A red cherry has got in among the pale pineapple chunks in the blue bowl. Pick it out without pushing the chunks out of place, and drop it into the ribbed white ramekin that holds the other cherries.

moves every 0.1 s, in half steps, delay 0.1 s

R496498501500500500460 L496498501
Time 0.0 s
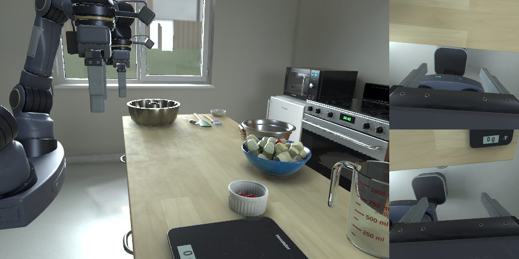C516 R457527375500600500526500403110e378470377 L443536468500600500526500403110e376469508

R505500507500498498460
R517502515501498496460
R538506529503494493500
R559508544504490491460 L498500502
R576512557504488487460
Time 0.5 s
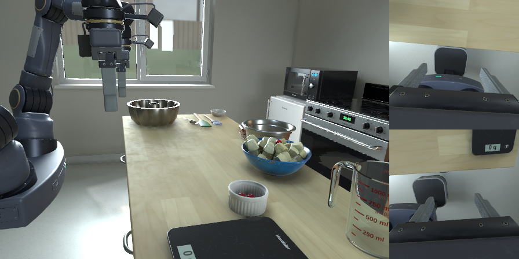C516 R462528379503600501529501404076e381470376 L443536468500600500526500403110e376469508

R588514565505488485460
R590512566507486484470
R592512568507486484500
R593514570505486483500
R593514570505486483500
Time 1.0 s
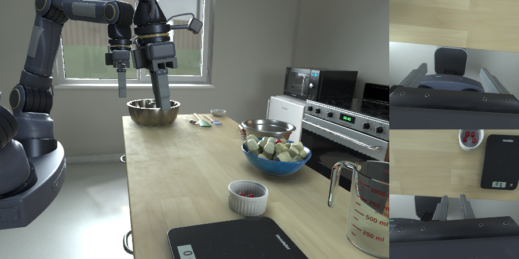C516 R486532396515599507540501408024e398472376 L443536468500600500526500403110e376469508

R592514568507486482500
R592514566507486482500
R593512570507484482500
R593512570505486485500
R592512568505486485500
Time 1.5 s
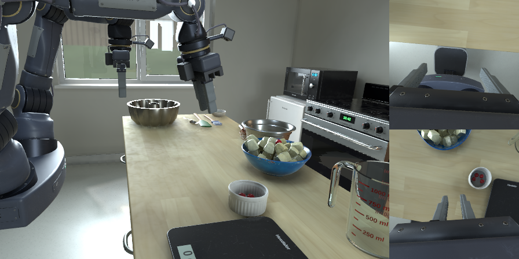C516 R510536414527595516552499415024e418479380 L443536468500600500526500403110e376469509

R594514567507486482500
R590512566507486482500
R591512568507486482500
R588512567505486483500
R581510560505488485500
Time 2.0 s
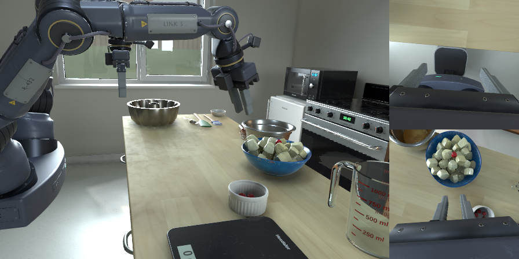C516 R535540431537590525562496422024e438491390 L443536468500600500526500403110e376469509

R564506549504490487500
R545504534502492491500
R524502518501496494500
hold
R500496502502500498500
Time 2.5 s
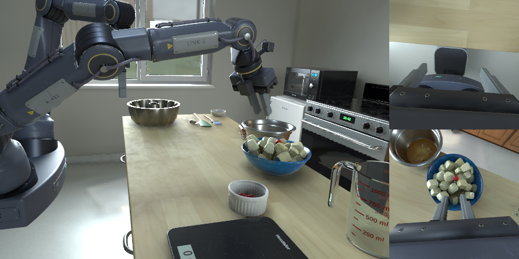C516 R548542440542586529567493426024e449504401 L443536468500600500526500403110e376469509

hold
L498498500
R496500501
hold
R498500502
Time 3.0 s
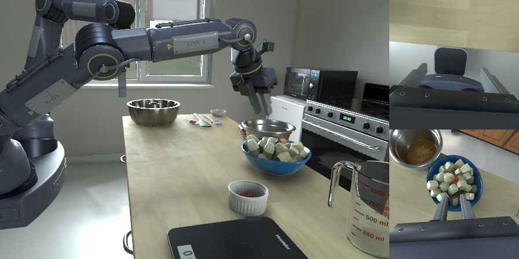C516 R548542441542586530567493426024e449504401 L443536468500600500526500403110e376469509

R507506507503494493500
R517516515506486487500
R527524521510480480500
R532530527512478477500
R534530528514476477500
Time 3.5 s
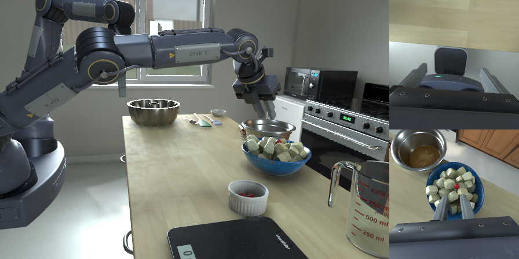C516 R553546444547579539574489433024e450506398 L443536468500600500526500403110e376469509

R534528526514476477500
R528524521512480477500
R519518517509486482500
R508508511504492491500
hold
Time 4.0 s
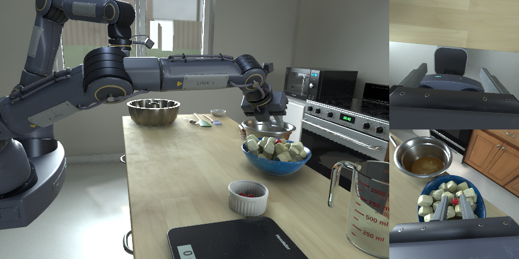C516 R561553449552566554582482445024e455515394 L443536468500600500526500403110e376469509

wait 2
R498498500
hold
R498504502
R501512504
R505524503
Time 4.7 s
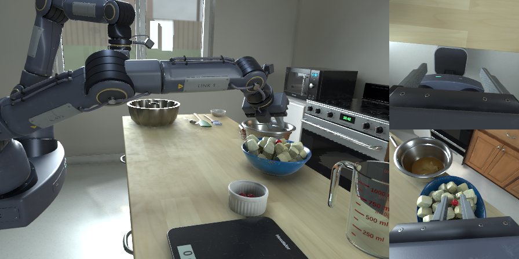C516 R561553450551566555582482446024e455516394 L443536468500600500526500403110e376469509

R509536504
R509538504
R505532505
R505522503500500498500
R503516504
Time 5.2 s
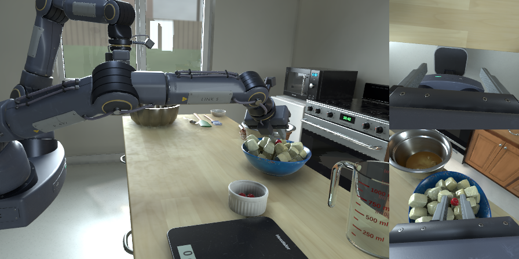C516 R563562451551566555582482446024e458522396 L443536468500600500526500403110e376469509

R502512502
R500512502
R500508502
hold
hold
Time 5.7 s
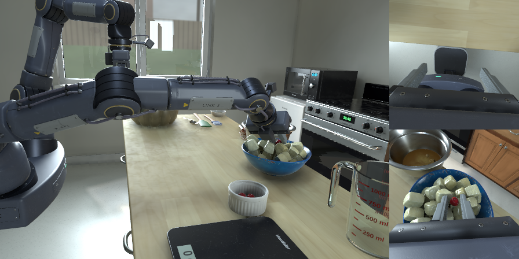C516 R565565451552566555582481446025e459524397 L443536468500600500526500403110e376469509

R496500501500500500497
hold
R496500501500500500496
hold
R498498500500500500497
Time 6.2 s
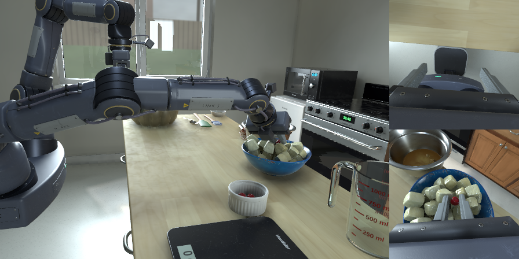C516 R564566451552566555582481446020e459525396 L443536468500600500526500403110e376469509

R498498500
R498498500500500500497
R496498501
hold
hold
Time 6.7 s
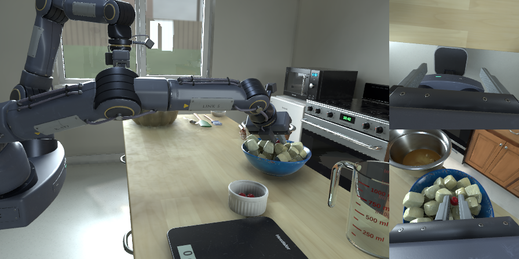C516 R565566451552566555582482446017e459525397 L443536468500600500526500403110e376469509

hold
hold
hold
R494496501
hold
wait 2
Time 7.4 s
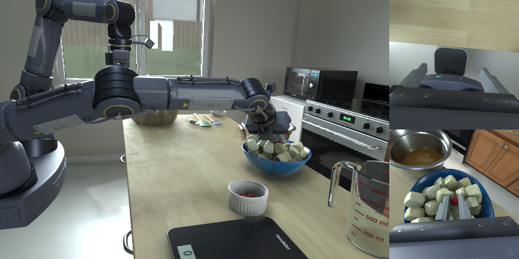C516 R564565451551566555582482446017e459524396 L443536468500600500526500403110e376469509

R496486499
R493474497498500500500
R486458489494500503500
R477452478488500511500
R465458454481500516500
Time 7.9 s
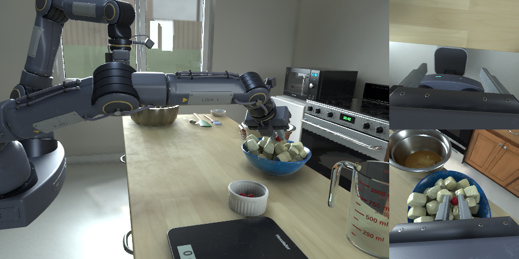C516 R563561450551567554582481446017e458521396 L443536468500600500526500403110e376469509

R452474432476500521500
R449492416472500524500
R448506412472502526500
R450516412472502526500
R448516410472500524500
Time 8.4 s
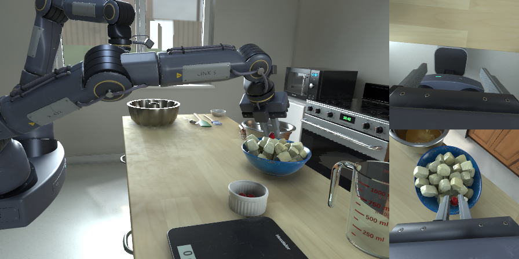C516 R553556433537585538585486449017e454514395 L443536468500600500526500403110e376469509

R448518410472500524500
R446516411472500526500
R447520413472500526500e502506487
R449522416472500524500
R452530420474502523500
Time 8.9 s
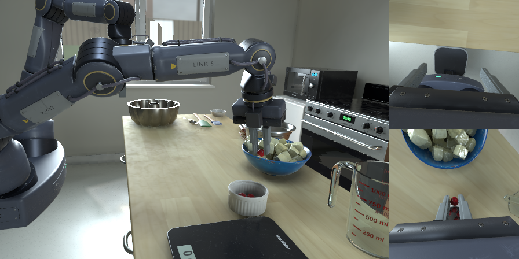C516 R540561409517597515587492451017e452511391 L443536468500600500526500403110e376469509

R459534435477500521500
R474534460486500513500
R484530481
R493518493498500500500
hold
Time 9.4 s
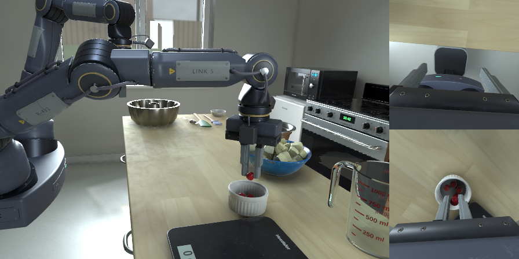C516 R532569395503600500587497452017e452512387 L443536468500600500526500403110e376469509

hold
hold
hold
R496504503
R496514503
R494526503
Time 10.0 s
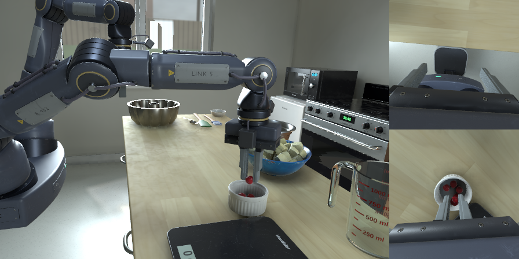C516 R532571395504600500588497452017e452511387 L443536468500600500526500403110e376469509

R494532503
R494528503
R496520503
R496510503
hold
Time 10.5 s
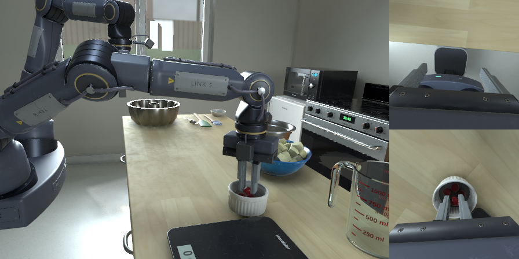C516 R532578395503600500588497452017e452512386 L443536468500600500526500403110e376469509

hold
hold
hold
R496498503500500500509
hold
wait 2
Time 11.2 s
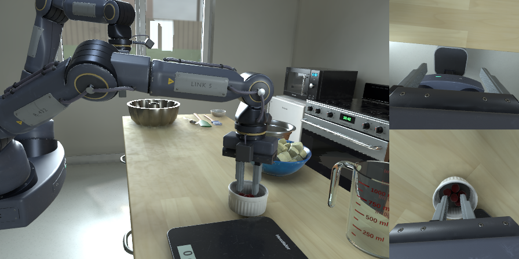C516 R532578395503600500588497452026e452512385 L443536468500600500526500403110e376469509

R498496500
R498486500
R496472501
R496452503
R494436503500500500540
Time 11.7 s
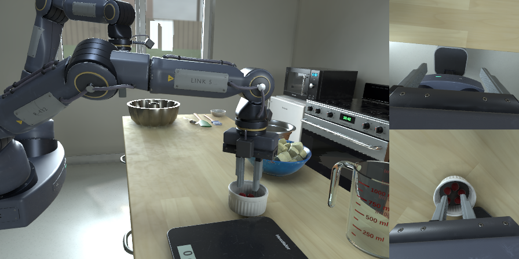C516 R532575395503600500588497452026e452512386 L443536468500600500526500403110e376469509

R494420501500500500540
R494412501500500500540
R486416503500500500540
R482428503500500500540
R492446502500500498535
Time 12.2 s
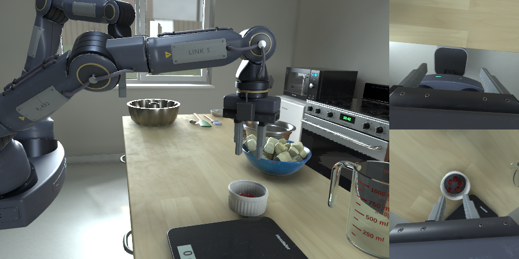C516 R530555395504600500588497452043e451508390 L443536468500600500526500403110e376469509

R506464501
R506482501
hold
hold
R496498501
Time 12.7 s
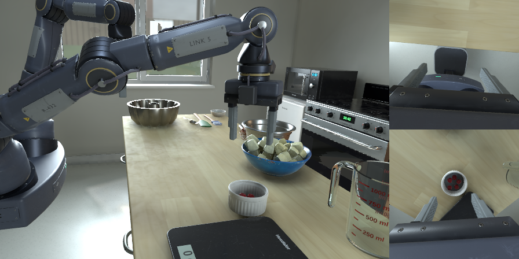C516 R531548395504600500588496452070e453510394 L443536468500600500526500403110e376469509

hold
hold
hold
hold
hold
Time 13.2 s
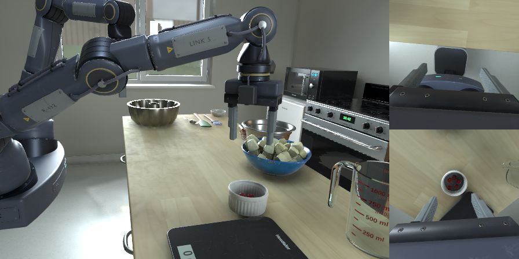C516 R531548395504600500588496452070e453511394 L443536468500600500526500403110e376469509

hold
hold
hold
hold
hold
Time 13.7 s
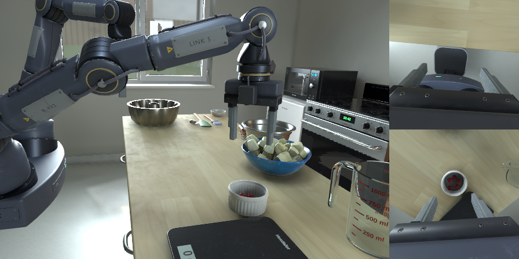C516 R531548395504600500588496452070e453511394 L443536468500600500526500403110e376469509

done
